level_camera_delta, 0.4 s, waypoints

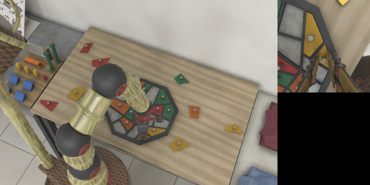R 9 1517 698, 0 100 0, 2 0 -100, 25. Base. Camera 1550, -1 85 53, 100 1 0

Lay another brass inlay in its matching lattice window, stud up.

R533466491500509500500
